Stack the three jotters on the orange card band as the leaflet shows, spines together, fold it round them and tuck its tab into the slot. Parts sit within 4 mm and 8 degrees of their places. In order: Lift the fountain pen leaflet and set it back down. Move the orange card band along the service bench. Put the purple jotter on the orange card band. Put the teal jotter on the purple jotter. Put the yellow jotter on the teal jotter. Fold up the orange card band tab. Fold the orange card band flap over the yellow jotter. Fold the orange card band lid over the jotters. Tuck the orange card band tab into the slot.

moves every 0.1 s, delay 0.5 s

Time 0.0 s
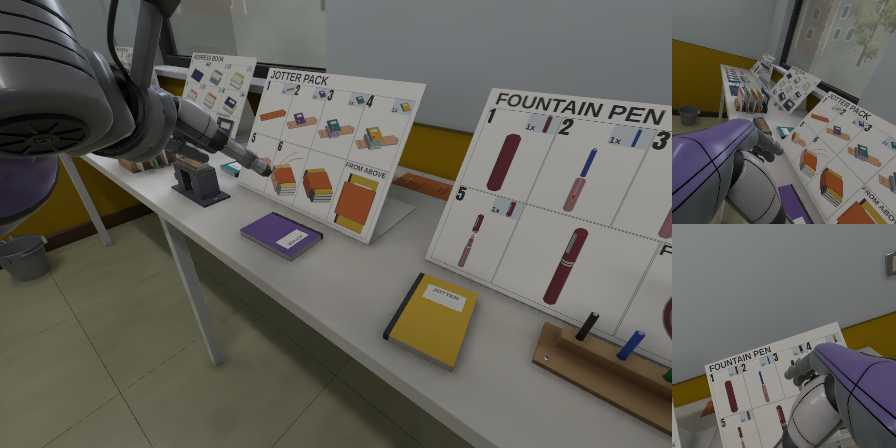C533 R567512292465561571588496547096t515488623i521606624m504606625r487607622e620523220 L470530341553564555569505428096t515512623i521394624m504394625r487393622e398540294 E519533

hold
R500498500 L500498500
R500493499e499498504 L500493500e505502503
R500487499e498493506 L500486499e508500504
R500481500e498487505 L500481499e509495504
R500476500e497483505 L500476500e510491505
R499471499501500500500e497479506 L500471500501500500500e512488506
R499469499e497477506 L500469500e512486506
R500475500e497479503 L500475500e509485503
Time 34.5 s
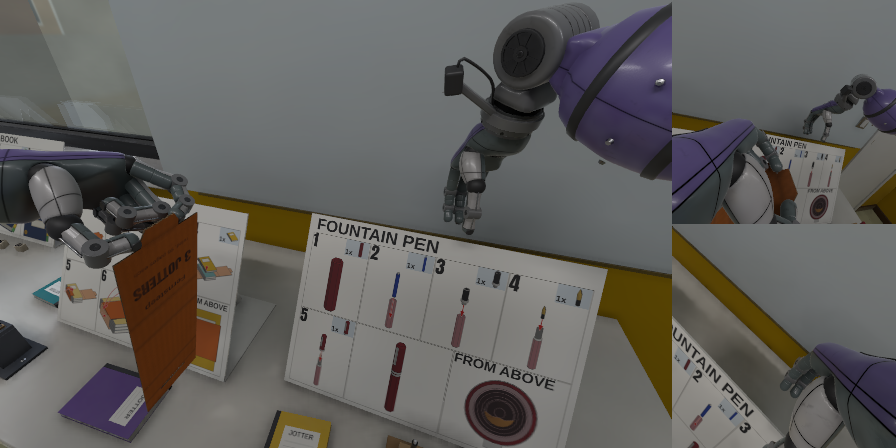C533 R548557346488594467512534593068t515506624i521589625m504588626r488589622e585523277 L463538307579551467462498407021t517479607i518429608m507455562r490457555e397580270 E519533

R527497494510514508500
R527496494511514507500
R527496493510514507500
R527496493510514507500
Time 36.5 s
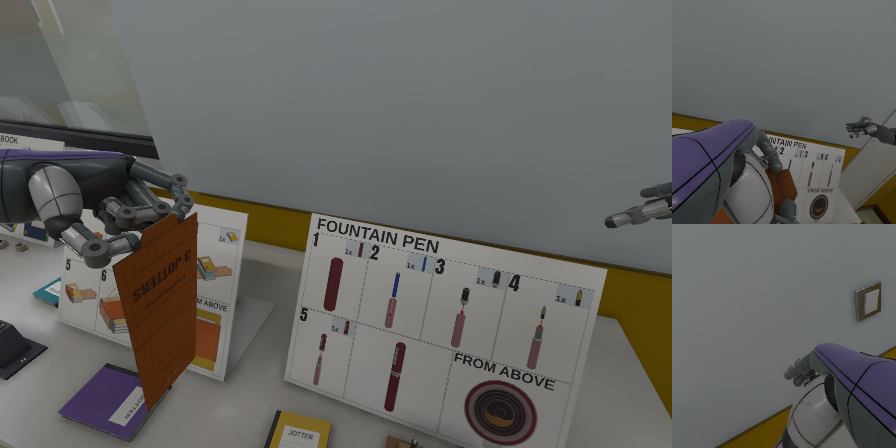C533 R599547336461564566586499552096t515488623i521605624m504606626r488607622e622538224 L463538307579551467462498407021t517479607i518429608m507455562r490457555e397580270 E519533

hold
B499499500
B496496500
B492492500
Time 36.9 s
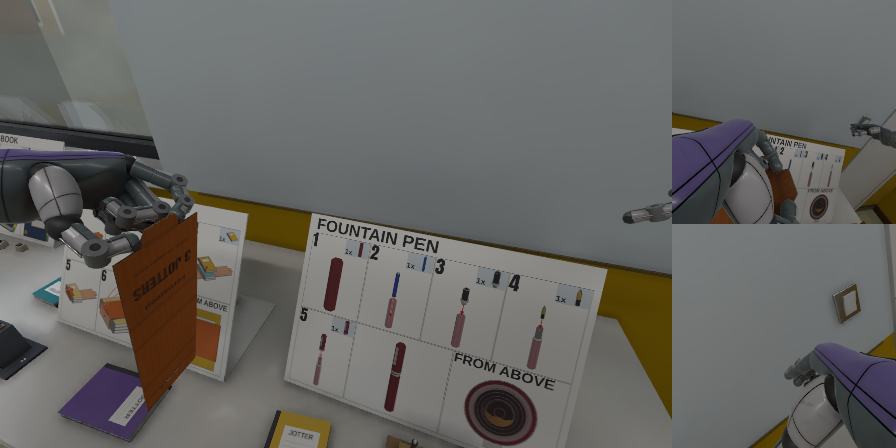C533 R604546335464557574590500544096t515488623i521605624m504606626r487607622e623539220 L463538307579551467462498407021t517479607i518429608m507455562r490457555e397580270 E519533

B487488500
B482483500
Lt502485495 B478479500
B474475500
B471471500
B468469500
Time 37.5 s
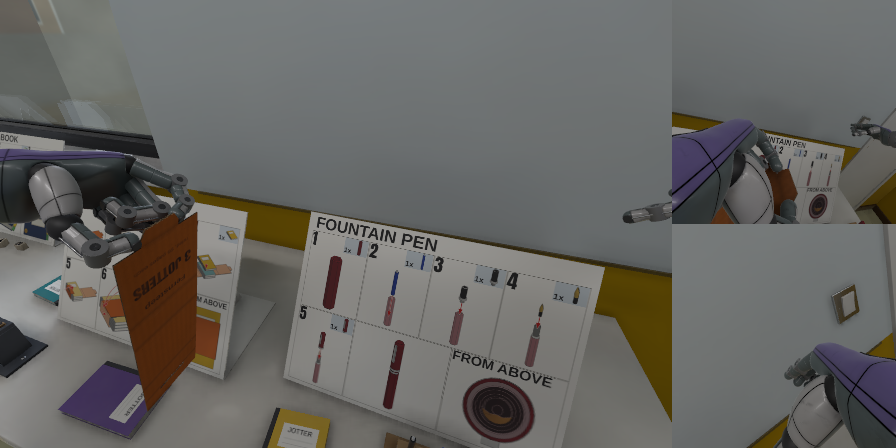C533 R604546335464558573590500544096t515488623i521605624m504606626r488607622e623539220 L463538307579551467462498407021t517479607i518429608m507455562r490457555e397579270 E519533

B465466500
B462464499
B461462499
B459460500
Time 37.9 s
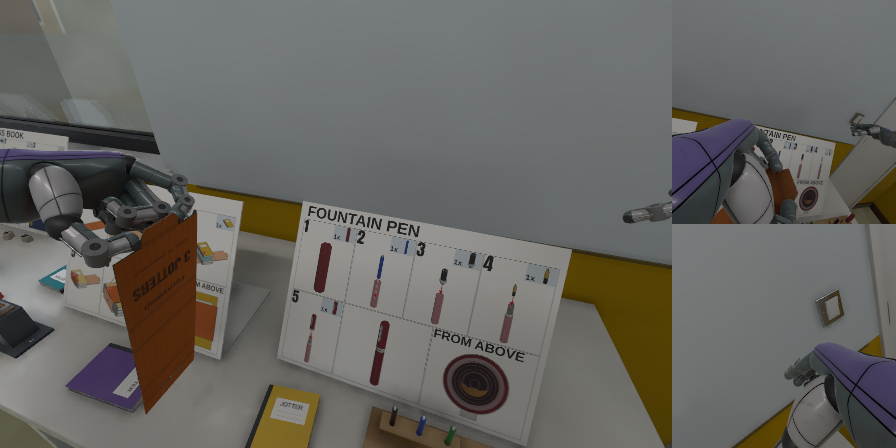C533 R604546335464558573590500544096t515488623i521605624m504606626r488607622e623539220 L463538307579551467462498407021t518479607i518430608m507455562r490457555e397579270 E519533

B458460500
B458460500
B457459499
B459460500
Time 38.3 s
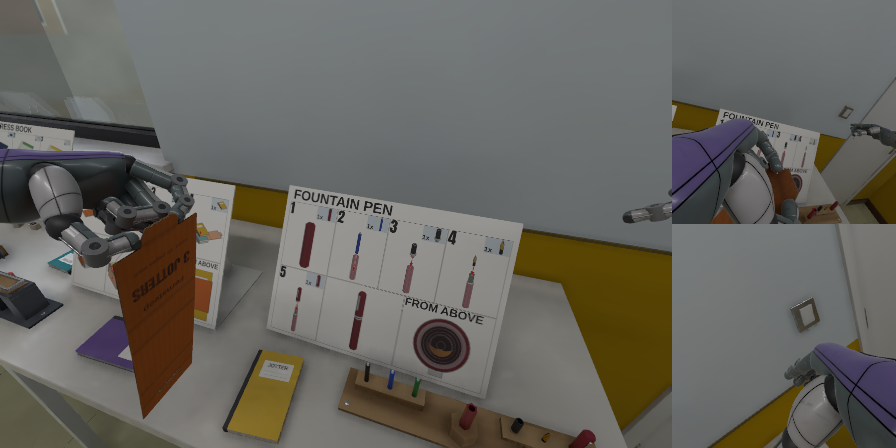C533 R604546336464557574590500544096t515488623i521605624m504606626r488607622e623539220 L463538307579551467462498407021t518479608i518430608m507455562r490457555e397580270 E519533

L500500500 B460461500
B462463500
B464465500
B467468500
